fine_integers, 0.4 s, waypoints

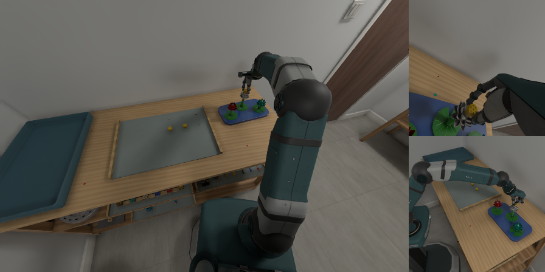R 731 11 147, 0 0 -100, 100 -1 0, 0, tips 1 34 125, 29 55 125, 7 44 69. Camera 14 181 615, 60 6 -80, 10 -99 0
73111,1056,14658,22301,22120,26,12,125,3417,12517,2928,5477,12485,682,4379,6932

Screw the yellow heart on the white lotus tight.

73109,1024,14635,22303,22122,23,0,1510,4199,12382,2162,4480,12130,681,4373,6893
